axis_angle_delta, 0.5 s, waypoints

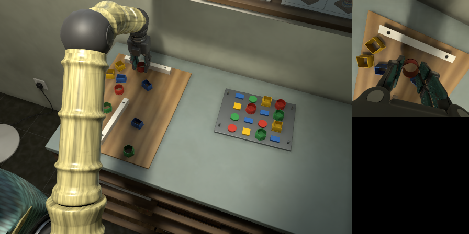R 867 -56 82, 1 1 -100, 6 -100 -1, 39. Base. Camera -14 -488 1091, 54 17 -82, 31 -95 1

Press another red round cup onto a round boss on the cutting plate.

position: -3.4 -20.2 1.0; rotation: -0.69 0.21 -0.70 0.7; gripper: 3.7
base: 0.0 0.0 0.0
